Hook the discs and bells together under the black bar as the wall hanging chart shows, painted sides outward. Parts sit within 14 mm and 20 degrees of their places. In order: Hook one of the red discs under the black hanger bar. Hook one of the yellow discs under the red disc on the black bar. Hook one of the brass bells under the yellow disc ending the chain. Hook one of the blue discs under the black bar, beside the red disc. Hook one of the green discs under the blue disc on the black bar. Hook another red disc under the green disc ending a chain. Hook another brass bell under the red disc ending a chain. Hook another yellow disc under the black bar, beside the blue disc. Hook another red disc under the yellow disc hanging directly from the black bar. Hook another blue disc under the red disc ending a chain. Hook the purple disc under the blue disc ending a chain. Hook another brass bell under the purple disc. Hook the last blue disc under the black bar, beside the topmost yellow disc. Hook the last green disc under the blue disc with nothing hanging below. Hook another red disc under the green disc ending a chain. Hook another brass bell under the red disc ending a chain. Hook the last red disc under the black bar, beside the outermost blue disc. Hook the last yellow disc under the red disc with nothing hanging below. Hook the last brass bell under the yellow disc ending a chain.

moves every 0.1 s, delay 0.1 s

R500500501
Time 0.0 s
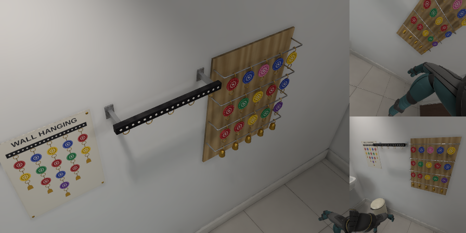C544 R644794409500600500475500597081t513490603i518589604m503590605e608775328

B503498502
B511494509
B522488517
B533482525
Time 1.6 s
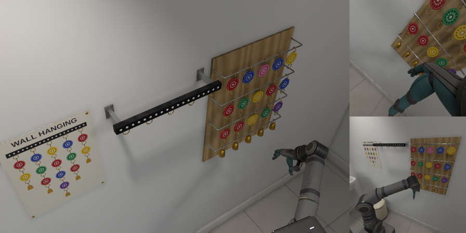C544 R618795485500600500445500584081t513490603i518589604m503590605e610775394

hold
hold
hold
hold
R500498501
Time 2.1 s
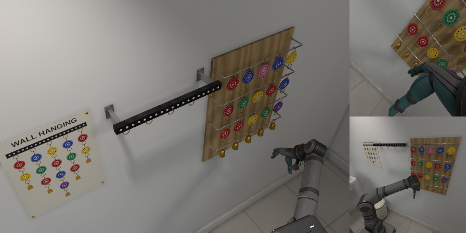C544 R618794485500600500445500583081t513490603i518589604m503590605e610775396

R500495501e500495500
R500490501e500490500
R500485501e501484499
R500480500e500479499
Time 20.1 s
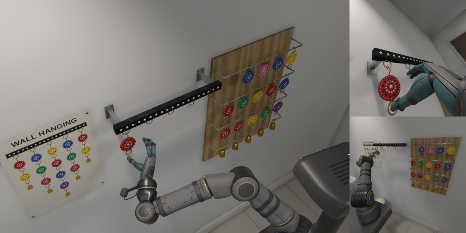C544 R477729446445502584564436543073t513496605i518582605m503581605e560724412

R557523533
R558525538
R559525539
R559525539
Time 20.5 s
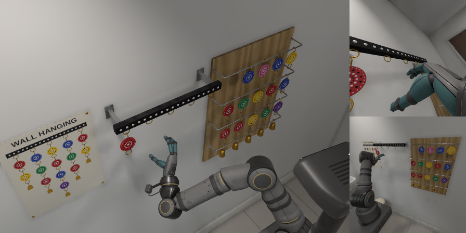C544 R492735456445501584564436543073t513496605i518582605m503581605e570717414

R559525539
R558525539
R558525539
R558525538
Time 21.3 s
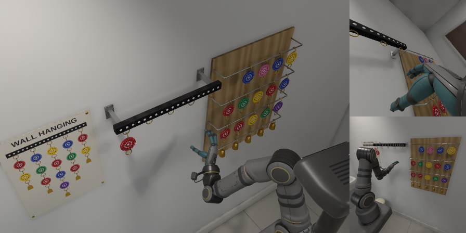C544 R530752481445501584563436543073t513496605i518582605m503581605e586710415

R557525537
R557525537
R557525537500500500500
R557525537e515512529
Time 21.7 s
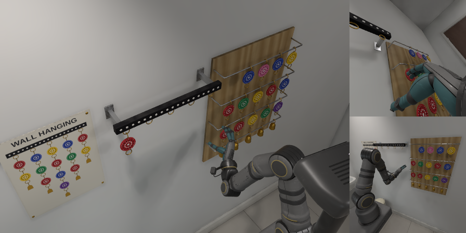C544 R551761495445501584564436543073t513496605i518582605m503581605e591712422

R557525537e517515531
R557525537500500501500
R557525537
R557525537
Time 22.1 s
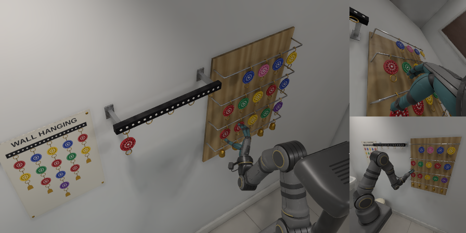C544 R568769506445501583564436543073t513496605i518582605m503581605e595716430

R556525537500500500500
R554524538
R549523540
R542521541500500500500
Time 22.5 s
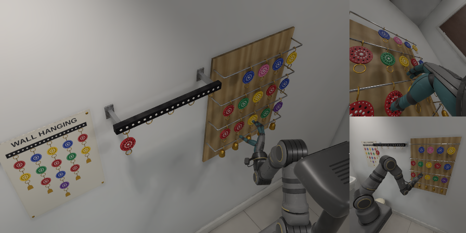C544 R588778521445500583564436543073t513496605i518582605m503581605e603725442

R532517538
R523514533
R514509525
R509506518
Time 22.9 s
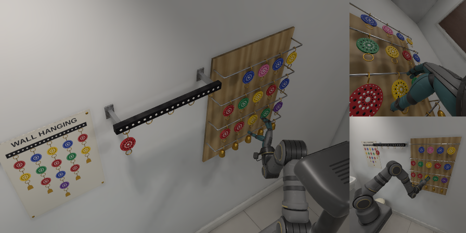C544 R597783533444500583564436543073t513496605i518582605m503581605e606733448

R505503510
R502501505
hold
hold
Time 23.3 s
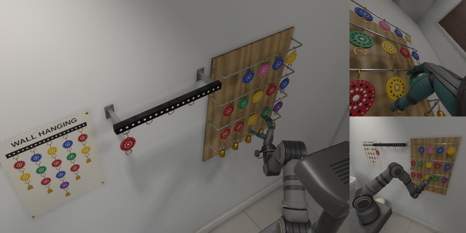C544 R598784535444500583564436543073t513496605i518582605m503581605e606735449

hold
hold
hold
R498500499
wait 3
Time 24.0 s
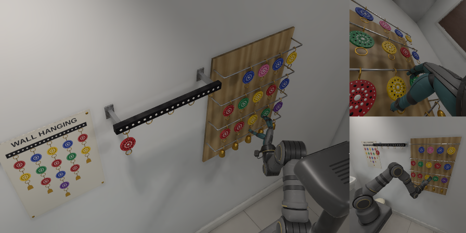C544 R598784535445500583564436543073t513496605i518582605m503581605e606735449

hold
R497500505
R494500510
R490501517
R487501522
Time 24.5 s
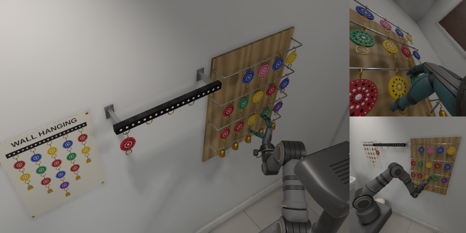C544 R597784537444500583564436543073t513496605i518582605m503581605e606735449

R486500523
R487500522
R489500517
R492500512
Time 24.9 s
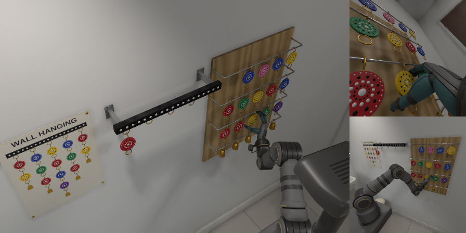C544 R592784545444500583564436542073t513496605i518582605m503581605e604739452

hold
hold
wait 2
Rt500504500i500494500m500495500
Rt500510500i500488500m500489500
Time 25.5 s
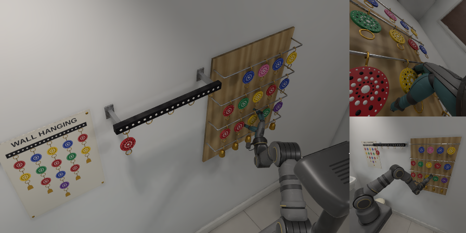C544 R591785546445500583564436543072t513497605i518581605m503581605e603740452

Rt500510500i500488500m500488500
Rt499509499i500488500m500488500
Rt499509500i500488500m500488500
Rt500510500i500488500m500488500
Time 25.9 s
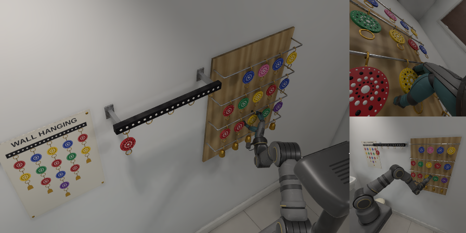C544 R591785546445500583564436543044t513509605i518565605m503566605e603740452

Rt500507500i500497500m500488500
Rt500502500m500502500
R500497500
R500493500i499497499m500506499
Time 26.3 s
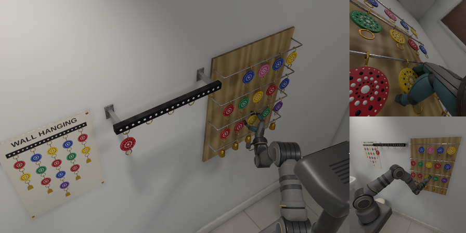C544 R591785546445500583564436543038t512511605i518564606m503559606e603740452

R503491496
R506491491t501502500
R512494483
R517496475
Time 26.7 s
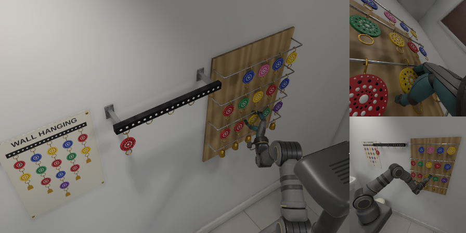C544 R592782545445500583564436543040t513510605i517563605m503563605e604738451

R519498466
R517498458
R503495454
R481491455
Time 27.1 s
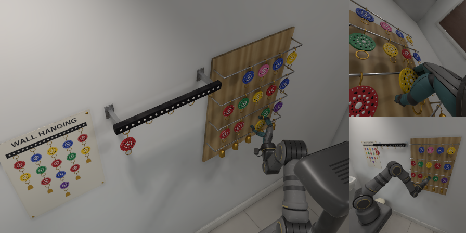C544 R598781533445500583564436543040t513510605i517563605m503563605e606733448

R459488457501499500500
R447487460
R442486461t499503499i501499500
R441486462
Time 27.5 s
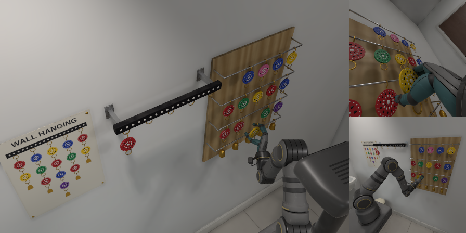C544 R586778519445500583564436542040t513510605i517563605m503563605e603725442

R441486462
R441486462t500503500i500497500m500498500
R441486462
R441486462
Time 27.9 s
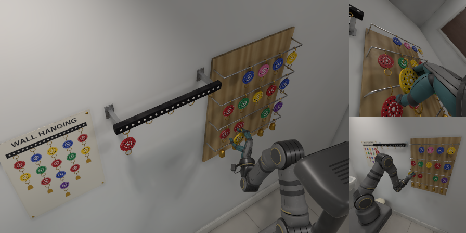C544 R564772504444500583564436542038t512512604i518562605m503562605e594719434

R442486462
R442486462
R442486462
R442486462
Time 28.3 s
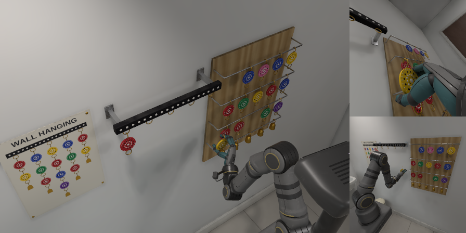C544 R545768491444500583564436542038t512512604i518562605m503561605e587717429

R442486462
R442486462
R442486462t501503500
R442486462e473505486
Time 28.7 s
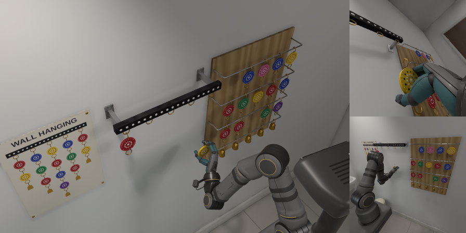C544 R527764479444500583564436542038t512512604i518562605m503561605e581717426

R443486462e469505479
R443486462e467504472
R443486462e467505468
R442486462e467508467
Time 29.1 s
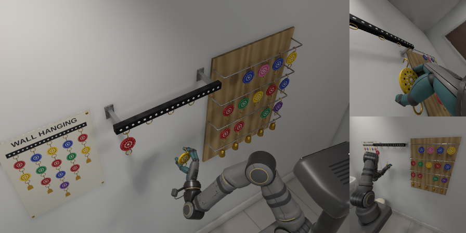C544 R508759466445500583564436542037t512512604i518562605m503561605e571719420

R442485462e469512471
R442485462e470515473
R444486466e472519477
R446487470
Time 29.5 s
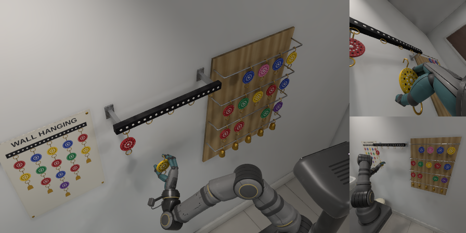C544 R486754452445500583564436542037t512512604i518562605m503561605e558724408

R452488477
R459489484
R468492490
R477494494
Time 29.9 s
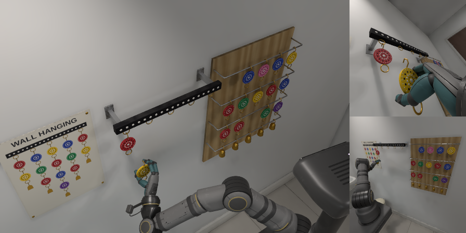C544 R473751445445500583564436542037t512512604i518562605m503561605e552731404

R485496497
hold
hold
hold
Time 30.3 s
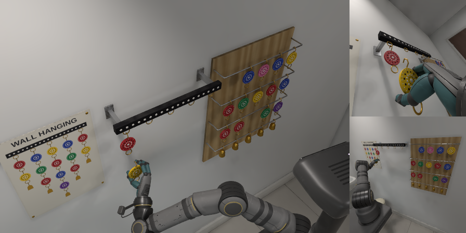C544 R467749444444500583564436542037t512512604i518562605m503561605e549735403

hold
Rt502503500i499497500
hold
R502500502
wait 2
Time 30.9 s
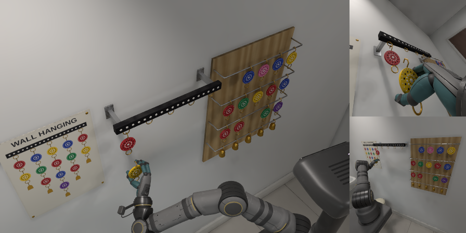C544 R467749444444500583564436543038t514511604i517562605m503561605e549735403

hold
R501499501t499504500
hold
hold
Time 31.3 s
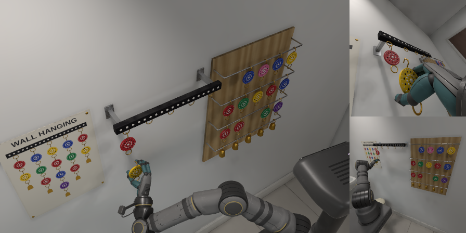C544 R468749444444500583564436543038t513512604i517562605m503561605e549735403

R498499507500501499500
R495499513501501498500
R491499521501502497500
R489499525501502496500
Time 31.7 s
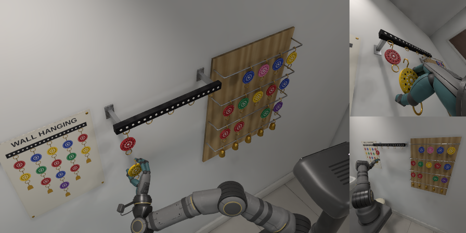C544 R466749447445500584563434541037t513512604i517562605m503561605e548736404

R489499524
R490500521
R492502516
R494504512
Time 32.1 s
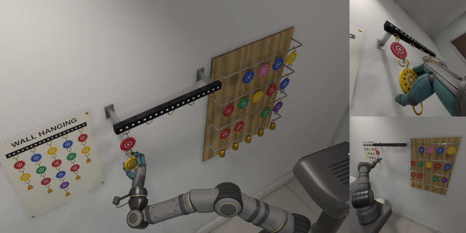C544 R462749454447501585562432540037t513512604i517562605m503561605e546741405

R497507507
R499507503
R501505501
hold
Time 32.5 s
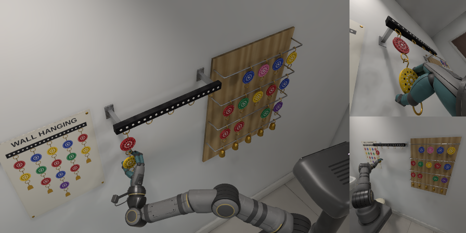C544 R461752456446501584562432540037t513512604i517562605m503561605e545743406

hold
R501500501
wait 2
R501500501t500502500i500499500
Rt500501500i500499500
Rt500499500i500501500m500501500
R501500501t500498500i500502500m500502500
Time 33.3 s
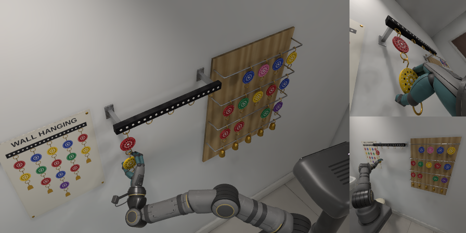C544 R461752456446501584562432540039t512511604i517563605m503561605e545743406

Rt500497500i500502500m500503500
R501500499t500497500i500503500m500504500
R505499494t500491500i500511500m500511500
R511499486t500487500i500516500m500516500
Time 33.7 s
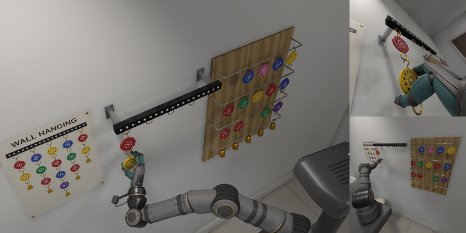C544 R462753455446501584562432540048t512507604i518568605m503566605e545743406

R518499477i500514500m500515500
R525500470t500495500
R533505474m500504500
R541512484e516473492
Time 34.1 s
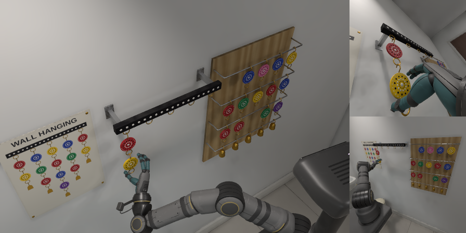C544 R469753447446501584561432540072t512497604i518581605m503581605e548735404

R548521503e515476492
R551528520e513480493
R554533531499501502500e511486499
R555535536497501504500e509491506
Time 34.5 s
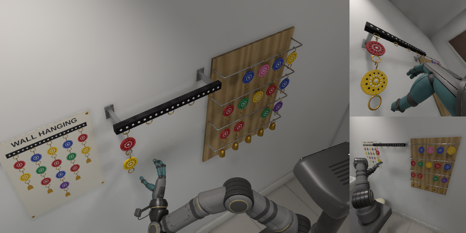C544 R485761450445501584562432540072t512497604i518581605m503581605e553728402

R555536537495501507500
R554535537494501509500
R554535536493501510500
R554535536493501511500
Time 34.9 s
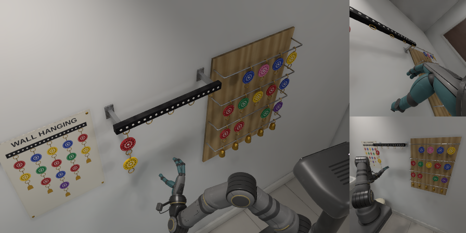C544 R502773462445501584567440544072t512497604i518581605m503581605e556727407

R554535535492500512500
R554535536492500513500
R554535535491500513500
R554535535491500513500
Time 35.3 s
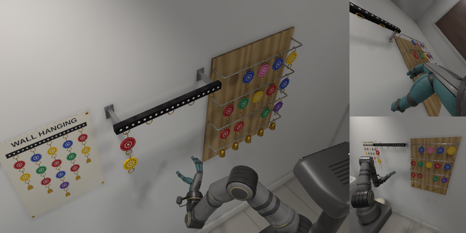C544 R518783473445500583573453549072t512497604i518581605m503581605e557727412

R553535535491500514500
R554535535491500514500
R553535535491500514500
R554535535491500513500
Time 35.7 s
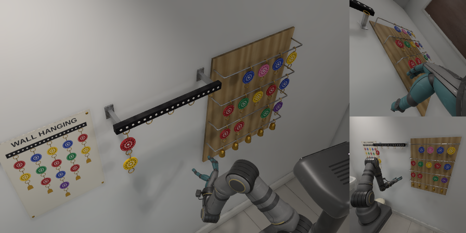C544 R535795484444500583579470553072t512497604i518581605m503581605e559730421

R553535535491500513500
R552534535491500512500
R548532535492500511500
R543530534493500510500
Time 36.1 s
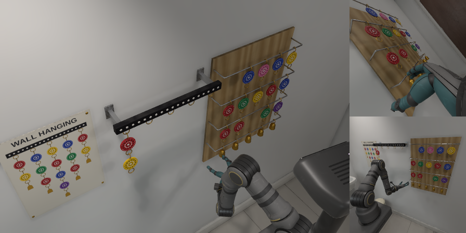C544 R552807496444500583582487556072t512497604i518581605m503581605e562735431

R535525531494500508500
R528521527495500506500
R520514521497500504500
R514510515
